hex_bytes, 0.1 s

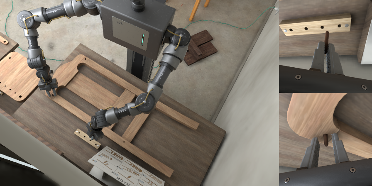R -483 1492 642, 7 94 -34, 98 0 21, 26. L -185 1438 340, -27 94 -20, 59 0 -81, 7. Base. Camera 1551, 7 91 41, 100 -7 0

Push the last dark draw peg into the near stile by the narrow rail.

7C781072C8008008006768E48AC7B28197FD83CFFF800800800
